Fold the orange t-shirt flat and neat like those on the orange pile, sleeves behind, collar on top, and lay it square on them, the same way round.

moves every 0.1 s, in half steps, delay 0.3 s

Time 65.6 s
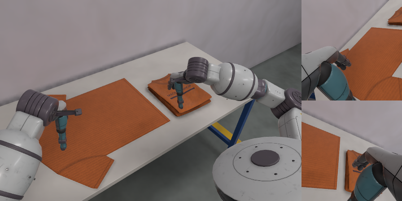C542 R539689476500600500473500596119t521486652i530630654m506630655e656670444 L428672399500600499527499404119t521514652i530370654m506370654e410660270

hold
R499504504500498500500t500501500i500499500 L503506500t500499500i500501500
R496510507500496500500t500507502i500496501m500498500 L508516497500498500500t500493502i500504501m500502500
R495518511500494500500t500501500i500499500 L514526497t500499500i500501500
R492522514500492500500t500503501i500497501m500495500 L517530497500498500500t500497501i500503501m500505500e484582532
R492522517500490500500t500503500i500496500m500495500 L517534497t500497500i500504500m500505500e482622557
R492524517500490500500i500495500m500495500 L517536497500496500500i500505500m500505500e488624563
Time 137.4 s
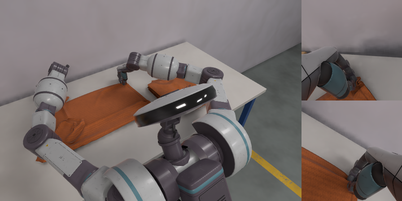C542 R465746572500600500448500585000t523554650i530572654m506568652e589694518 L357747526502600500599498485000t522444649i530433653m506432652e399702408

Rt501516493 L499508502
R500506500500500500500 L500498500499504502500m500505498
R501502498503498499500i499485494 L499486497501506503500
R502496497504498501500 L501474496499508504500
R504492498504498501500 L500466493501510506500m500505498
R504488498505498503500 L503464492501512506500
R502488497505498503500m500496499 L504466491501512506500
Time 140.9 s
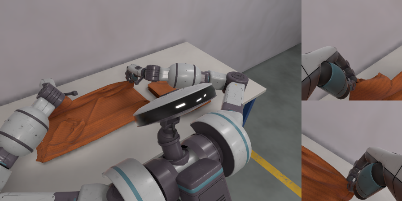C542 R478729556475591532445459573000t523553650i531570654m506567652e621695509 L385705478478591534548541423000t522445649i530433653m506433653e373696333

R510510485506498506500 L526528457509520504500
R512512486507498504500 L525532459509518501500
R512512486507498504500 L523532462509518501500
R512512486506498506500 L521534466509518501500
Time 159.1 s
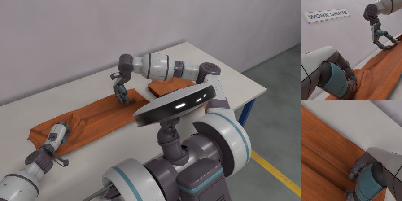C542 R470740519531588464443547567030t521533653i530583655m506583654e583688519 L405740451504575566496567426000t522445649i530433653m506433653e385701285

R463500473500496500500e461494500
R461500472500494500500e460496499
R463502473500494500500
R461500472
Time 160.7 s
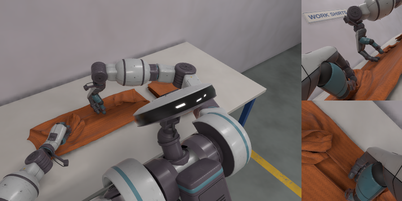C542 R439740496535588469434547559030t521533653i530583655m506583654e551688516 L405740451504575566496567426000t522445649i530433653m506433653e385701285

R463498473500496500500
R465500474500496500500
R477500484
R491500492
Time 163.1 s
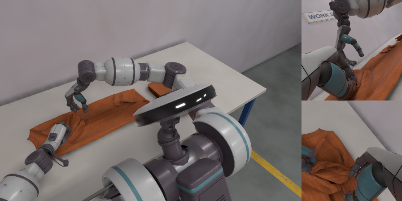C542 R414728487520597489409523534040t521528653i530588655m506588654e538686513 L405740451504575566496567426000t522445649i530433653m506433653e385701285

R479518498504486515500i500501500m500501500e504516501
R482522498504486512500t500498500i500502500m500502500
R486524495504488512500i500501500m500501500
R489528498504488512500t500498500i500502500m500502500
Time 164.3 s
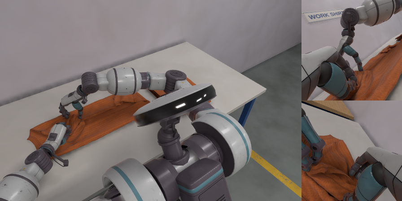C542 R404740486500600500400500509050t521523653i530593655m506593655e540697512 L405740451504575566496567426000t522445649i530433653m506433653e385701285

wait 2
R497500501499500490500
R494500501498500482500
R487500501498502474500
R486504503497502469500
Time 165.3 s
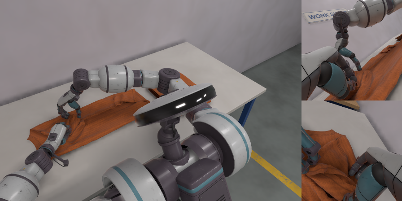C542 R403740486519598498402519509050t521523653i530593655m506593655e531693510 L405740451504575566496567426000t522445649i530433653m506433653e385701285

R496502502500500486500t501504500i500497500m500499500
R500500500t501511498i500493499m500496499
R504500501t501520496i500487497m500494498
R504502501t502525494i499484496m500491498
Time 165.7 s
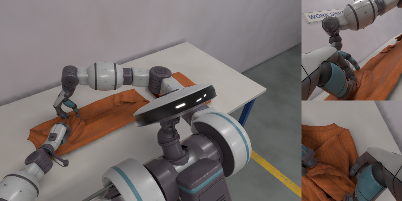C542 R402740486536593496407537509049t521524653i530592655m506592654e519688504 L405741451504575566496567426000t522445649i530433653m506433653e385701285

R504502501t502520495i499487497m500492498
R503502499t501513496i500491498m500493499
R503502499t500507498i500494499m500494499
R504502498i500495500m500494500
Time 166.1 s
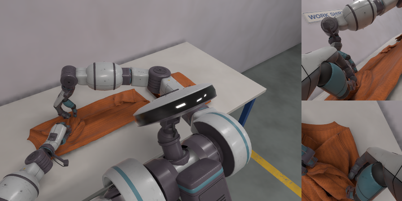C542 R402740486537593497408538509016t523545649i530577652m506585653e518687504 L405740451504575566496567426000t522445649i530433653m506433653e385701285

Rt500504500i500495500
R503502499t500505499i500494499m500496500
R503502499t501506499i500493499m501496500
R504502501t501507499i500493498m501495500
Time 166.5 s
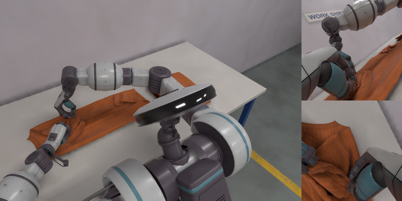C542 R403741486537593497408538509001t523553647i529571651m506577652e518687504 L405740451504575566496567426000t522445649i530433653m506433653e385701285

R504502501i500492498
R504502501t501509497i500491497m500496499
R503502499t501510497i500489497m500496500
R503502499t500509497i499490497m500498500
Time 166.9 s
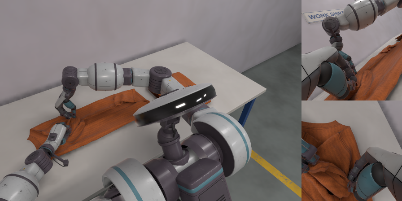C542 R404741486537593497408538509000t523554648i530571652m506572652e519688505 L405740451504575566496567426000t522445649i530433653m506433653e385701285

R503502499t500507498i499491497
Rt501512496i499488496m500497500
Rt502513495i500487495m500497499
Ri500486495
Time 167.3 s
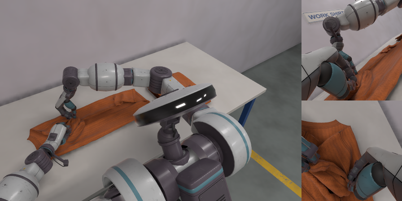C542 R404741486537593497408538509000t523555649i530570653m507569652e520688505 L405740451504575566496567426000t522445649i530433653m506433653e385701285

Rt502514495m500498499
Ri499486495
Rm500498500
Ri499485494
Rt503514494i499484494m500497500
Rt503514494m500497499
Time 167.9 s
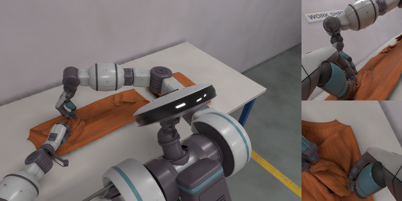C542 R404742486537593496408538509000t521557650i530570654m506566651e520688505 L405740451504575566496567426000t522445649i530433653m506433653e385701285

hold
Rt503515494i500483494m500497499
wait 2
Rt503516493m500497498
Ri498483493
Rm500497499
R500496500501502503500
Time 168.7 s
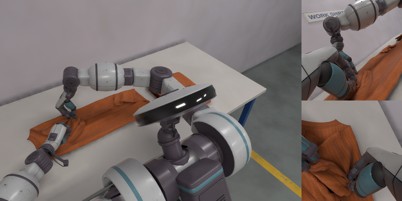C542 R404742486537593497408538509000t521557650i531569655m506564652e520688505 L405740451504575566496567426000t522445649i530433653m506433653e385701285

R503490499502502508500 L500500500500498500500
R508482498503504514500 L501500498
R514478497503504517500 L501498498500498500500
R515476496504506519500 L501498498500496500500e499494497
R518478495504506522500m501496498 Le499494502
R520480492505506525500 L501500498499496502500
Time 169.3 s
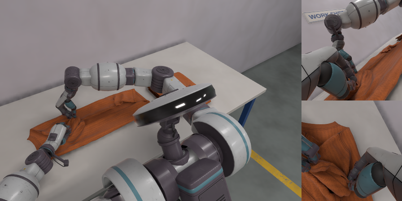C542 R405740486533594497406533511000t520557650i530569655m506564652e523688507 L405741451504575567496567426000t522445649i530433653m506433653e385701285

R523482491505508525500e562506522 L502500497497496501500
R524484490505508528500e563508521 L502498497498496499500
R527486489507508529500m500496498 L501498498500496500500
R529492486507508529500 L501500498499496502500
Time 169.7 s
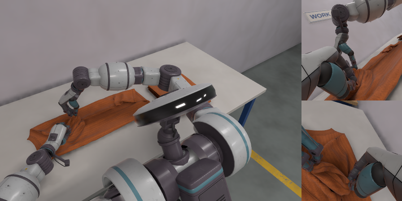C542 R408735485518598500403517516000t520557650i530568655m506564652e533689511 L405740451502575566498566425000t522445649i530433653m506433653e385700284

R529494486506508531500 L501500498499494502500
R529500486506508531500 L501498498
R529504486507508529500 L501500498498496499500
R527508485505508528500t504516493 L501498498498496499500
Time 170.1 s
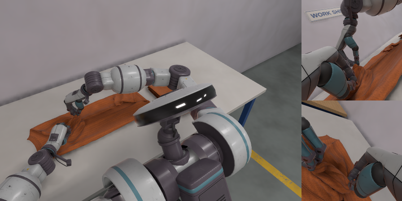C542 R412732483498600505402497522000t520557650i530568655m506564652e546691515 L405740450500575566500566425000t522445649i530433653m506433653e385700284

R526512486505508528500 L502500497500494500500
R524516490507506526500
R519518489507506526500e542552492 L501500498497496501500
R516520491507506526500e538554490 L498498499497496501500
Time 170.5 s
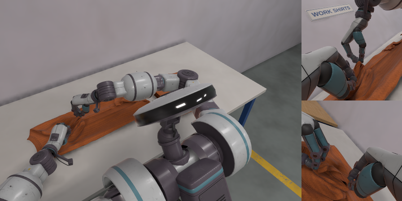C542 R417732480478597510407476527000t520557650i530568654m506564652e558700516 L406740450498576565502565424000t522445649i530433653m506433653e386700284

R514522493506506523500 L501498498
R512522493505506521500 L502502497500498500500
R507520493505506518500 L501498498500496500500
R505518496504504512500
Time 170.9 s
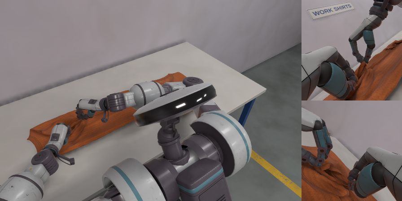C542 R420735478460591515414458529000t520557650i530568655m506564652e567710515 L405739449496576564505564424000t522445649i530433653m506433653e386700283

R503510499503502507500
R500504500501502503500
hold
hold
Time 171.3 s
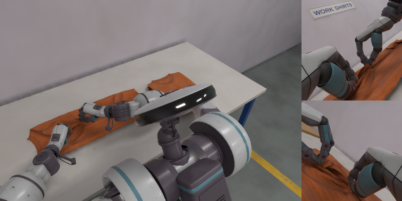C542 R422738477450585519421447531000t520557650i530568654m506564652e572720512 L406739449495577564506564424000t522445649i530433653m506433653e386700283

hold
hold
hold
hold
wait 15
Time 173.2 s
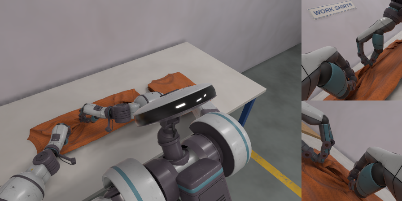C542 R422739477449584520422446531000t520557650i530568654m506564652e572722511 L406739449495577564506564424000t522445649i530433653m506433653e386700283

R503498499 L501500496t502486495
R506496499t503509497i500489496m500499500 L502498494t501493498i499508497m500502499
R508496498t502495501i500499498m500506501 L503496492t500505502i500499500m500496501
R508496498t501490503i500502500m500506502 L503496492t499511503i500496501m500495501
R506496499t501485503i500506500m500508501 L501496491t500516503i500492501m500491501
R506496499t501488503i500503501m500503501 L501496491t500509502i500496501m500497501
R507496497t500491501i500505500m500505500 L503496492t500507501i500495500m500496500
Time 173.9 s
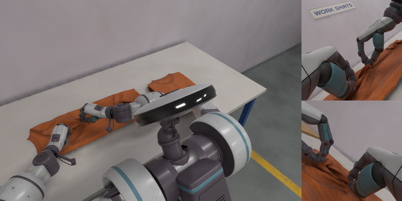C542 R423738476449584520422446531000t520555650i530569654m506567653e573721512 L406739448495577564506564424000t521446650i530432654m506431653e386700282

R507496497t500498500i500501500m500502500 L503496492t500502500i500498500m500499500
R507496497t500497500i500504500m500505500 L502496494t500505500i500495500m500495500
R507496497t501500500i500501500m500502500 L500496493t500501500i500499500m500499500
R507496497t500496500i500505500m500505500 L501496491t500504500i500496500m500496500
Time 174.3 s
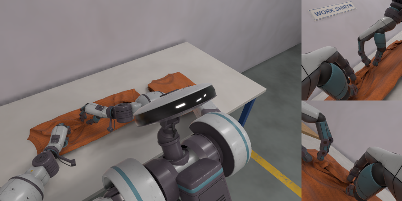C542 R425737476449584520422446531012t521541653i530574655m506573654e574721512 L406738446495577564506564424013t521459653i530426654m506425654e387698281

R506496499t500493500i500507500m500507500 L503496492t500502500i500498500m500499500
R506492502499498497500t500493500i500507500e504480508 L502494494497502501500t500505500i500495500m500495500
R506486502499494494500 L502492494493504500500t500501500i500499500m500498500
R508482503498492492500 L500488493490504501500t500504500i500496500m500496500
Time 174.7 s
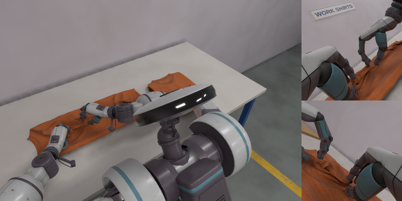C542 R426737475449584520422446531018t521539653i530577654m506577654e575721512 L407737444495577564506564424020t521462653i530422654m506422654e387696279

R509484504499492490500 L502488494490504501500t500502500i500499500m500499500
R512482508499492490500 L502486494487504501500t500504500i500496500m500496500
R513480509498492489500 L502486494487506501500t500501500i500499500m500499500
R515480513498492489500 L502482494484506502500t500502500i500497500m500497500
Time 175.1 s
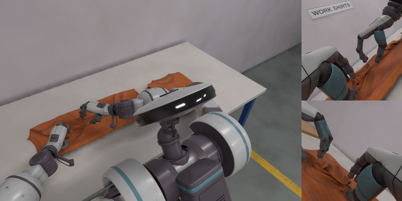C542 R427734476451586518419448529029t521533653i530583655m506583654e576716514 L407736443496579561505561421026t521465653i530419655m506419654e387693279

R519478515498490489500 L502482494484506502500
R521478519497488486500 L502480494484508502500t501502500
R524480521497488486500e525442510 L502480494484508502500i500499500m500499500
R527480525497488486500 L501478496483508500500t500502500m500499500
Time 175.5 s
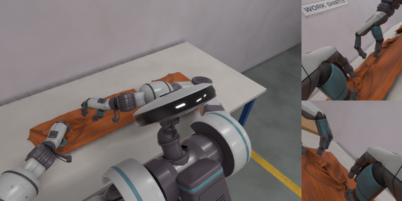C542 R430731478458589515414455524030t521533653i530583655m506583654e578708516 L407733441497585553501553415032t521468653i530416655m506415654e386689279

R529482529497488486500 L502478497483508500500t500502500i500499500m500499500
R531484533497488486500 L503476499483508500500m500499500
R533484537497488486500 L503476499483508500500i500498500m500499500
R538484540498488484500 L502474501481506499500
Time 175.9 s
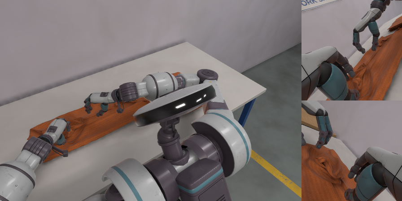C542 R436726482465593510408464517030t521533653i530583655m506583654e583697518 L407729440499590543496543410036t521470653i530414655m506414654e385688281

R539486543497488483500e539456500 L502474501482506502500t500501500m500499500
R542488545496490485500e538462497 L502474504482508502500m500499500
R542490548497490486500e537470496 L502474504483508500500t500502500i500499500m500499500
R543494551497488486500e535478495 L503474507483508500500m500499500
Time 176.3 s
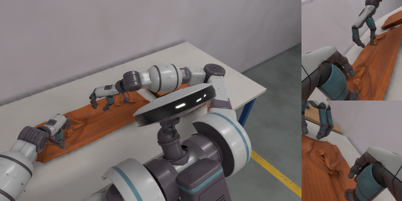C542 R444724489474596507404474509030t521533653i530583655m506583654e591689518 L408724439500595532491532406038t521471653i530412655m506413654e383688285

R544494553498488484500 L501474506483506500500m500499500
R546496553497490486500 L501474506484506502500
R546496553499490487500 L500476507484506502500t500501500i500499500m500499500
R545498552499490487500 L502476508484506502500
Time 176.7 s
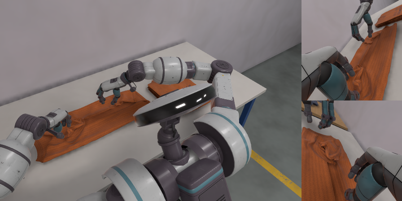C542 R453722499483599503401483502030t521533653i530583655m506583654e598683517 L408719440501598520485520403041t521473653i530411655m506412654e380689293

R541498550499490487500 L502478508484506502500t500501500m500499500
R541502550498492489500e518492495 L500480507487506501500m500499500
R538502547498494489500e519490496 L499480509489506502500t500501500i500499500m500499500
R534500542498494492500 L502482508490504501500m500499500e491492535
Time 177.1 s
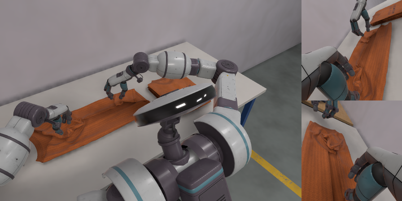C542 R462721509492600502400492494030t521533653i530583655m506583654e604681516 L408714441501600510481510402042t521473653i530411655m506411654e377689302

R530502535500494493500 L501486506490504501500
R519498522 L499490504
R507502507
hold
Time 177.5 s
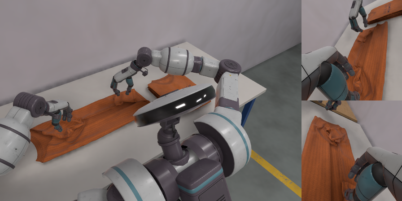C542 R469722518498600500401498490030t521533653i530583655m506583654e608680515 L409711442500600503477503403044t521474653i530410655m506410655e375688310

hold
R486502495501498496500 L498504506497498501500
R475504490502494494500 L497508512497496501500
R464506485502492494500 L495512518496496499500
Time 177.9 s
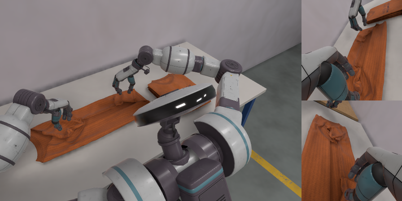C542 R472722520499600500401499489030t521533653i530583655m506583654e609680515 L408709442500600500476500403044t521474653i530410655m506409655e374687312

R461508483502490494500 L495516518496496499500
R459510482501490491500 L497516519494494501500
R459514482501488491500 L495516521494494501500
R459516482503488492500 L494518523494494501500
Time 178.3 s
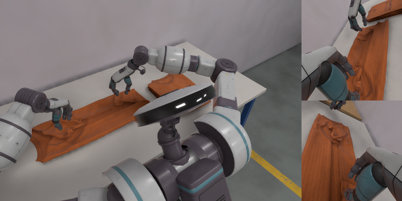C542 R467723518503600501401503484030t521533653i530583655m506583654e603680516 L408711445500600498479498402044t521474653i530410655m506409655e374688315

R461520483504488491500e442494507 L493522522494492501500
R462522484504488491500e441494506 L494524520493492503500
R467524485504486491500e442498504 L495524518493492503500
R473530487502486489500e450504503 L495524518493494500500
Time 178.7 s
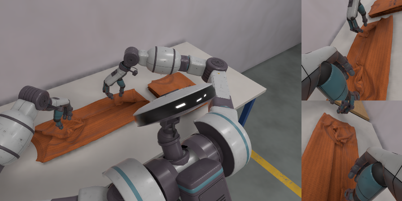C542 R459726515509600503403509476030t521533653i530583655m506583654e591680518 L407715449500600493483493402044t521474653i530410655m506409655e373689321

R475530490504486491500 L497524519493494500500
R481534492504488491500 L496528517492492502500
R486532493503488492500 L497528515493492503500
R490532493503490492500 L495528514493492503500
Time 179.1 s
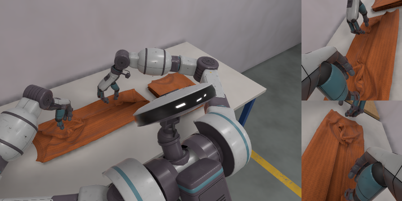C542 R453731512516599506407517467030t521533653i530583655m506583654e580679519 L405720452500599488488488401044t521474653i530410655m506409655e372691327

R492530497503490492500 L497528512494492501500
R495528497502492494500 L498530511493492500500
R498524499501492496500 L499530509493494500500
R513516509 L498526506494494501500
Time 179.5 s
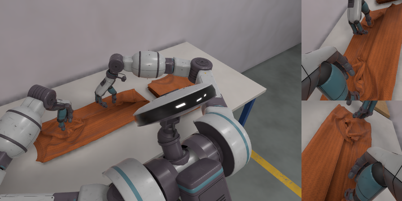C542 R450738511521597510411523461030t521533653i530583655m506583654e572681519 L405726455500598483494483402044t521474653i530410655m506409655e372692332

R528506519e523496501 L499524504496494502500
R536500525 L501524503494494501500
R536498525 L502522504494496501500
R534500525 L499522504494496501500
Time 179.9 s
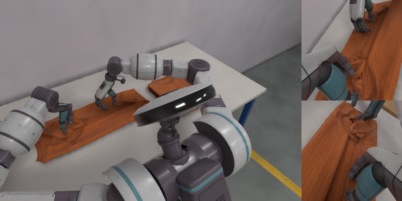C542 R451742512524597511414526457030t521533653i530583655m506583654e570683519 L404732457501598478499478402044t521474653i530410655m506409655e373694335

R534500525 L499518502496496502500t500499500i500502500m500502500
R535500523 L498512499t501497500m500501500
R536500525 L499504497t501492499i499506499m500503499
R536500525e530494498 L499502497t500498500i500502500m500503500
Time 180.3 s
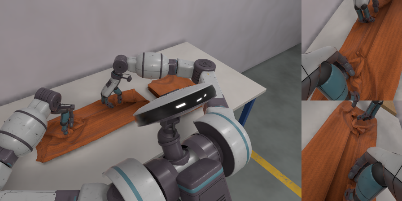C542 R458742517523597511414526457030t521533653i530583655m506583654e577683519 L404736457501597474502474403044t521474653i530410655m506409655e373696338

R536500525 L499502497t500497500i500504500m500505500
R535500523 L499502497t500499501i500503501
R535500523 L499502497t500498500i500502500m500501500
R534500525 L501502498t501490498i500507498m500503499
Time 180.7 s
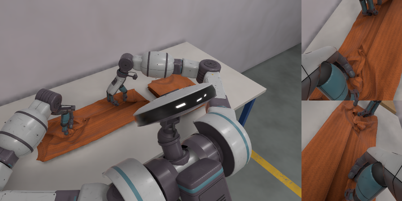C542 R466742522523597511414526457030t521533653i530583655m506583654e584683519 L404737457500597474503474403036t522469653i530414654m506413654e373696338

R534500525 L501502498t500499500i500503500m500503500
R536500525 L501502496t500498500i500504500m500504500
R535500523e527496496 Lt499500501m500504501
R536500525e527492496 Li500504500m500504500
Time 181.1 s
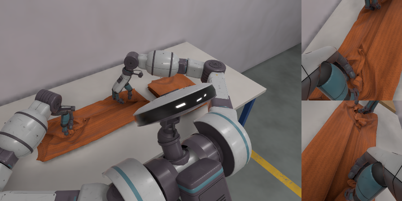C542 R473742527523597511414526457030t521533653i530583655m506583654e590683518 L404738456500597474503474403026t522464652i530419654m506416654e373696337

R534500525 L501500498t500497500i500504500m500505500
R536502525 L499502497t500497500i500504500m500505500
R536502525 L499502497t500497500i500505500m500505500
R535500523m499500501 Lt500497500i500504500m500505500
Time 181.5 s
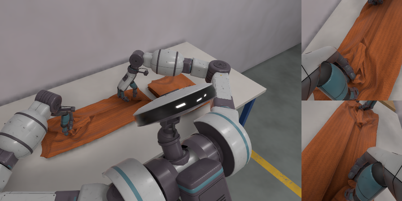C542 R480742532523597511414526457030t521533653i530583655m506583654e596683517 L404738456500597474503474403022t521464653i530422654m506421655e373696336

R534500525 Lt500497500i500505500m500505500
R534500525 Lt500497500i500505500m500505500
R536500525 Lt500497500i500506500m500505500
R536500525m500498499e526492493 Lt499496501i500506500m500505500
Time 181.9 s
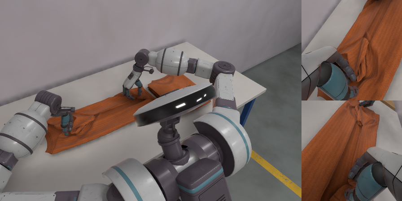C542 R487742537523597511414526457031t521533653i530583655m506584655e602683516 L404738455500597474503474403013t522460653i530427655m506427655e373697336

R535500523m501497499 Lt499496500i500507499m500505500e498492499
R520500516 Lt500496500i500508499m500505500
Rm501498499 Lt500494500i500507499m500505500
R500502500 Lm500504500
